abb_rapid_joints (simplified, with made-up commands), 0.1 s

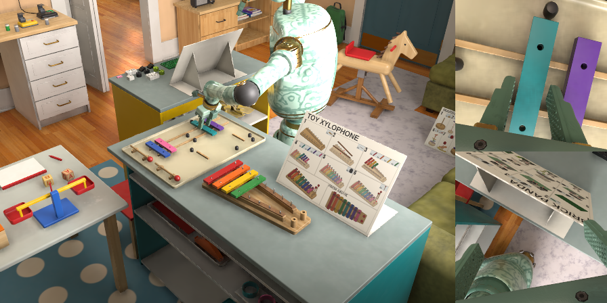R joints 58 126 -19 138 -86 86 -174, 327 -363 382, 41 -2 -91, -2 -100 1, 110. L joints 89 64 -107 122 -136 61 9, 449 254 39, 26 -23 -94, -67 -74 0, 36. Torso joints 287. Base. Camera 196 2119 1127, 6 -83 -55, -100 -8 0
T_ROB_R: MoveAbsJ [57.9,126.1,-18.7,137.6,-85.6,86.1,-174.2], v10, fine, tool0;
T_ROB_R: g_MoveTo 110.0;
T_ROB_L: MoveAbsJ [88.5,63.6,-107.3,122.4,-136.4,61.3,9.3], v10, fine, tool0;
T_ROB_L: g_MoveTo 35.7;
Set_torso [287.3];
Set_base [0.0,0.0,0.0];

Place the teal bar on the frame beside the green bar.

T_ROB_R: MoveAbsJ [58.2,126.2,-18.7,137.6,-85.6,86.1,-174.2], v20, fine, tool0;
T_ROB_L: MoveAbsJ [86.8,63.1,-107.4,121.4,-137.7,59.9,10.2], v80, fine, tool0;
Set_base [-0.1,-0.2,0.0];
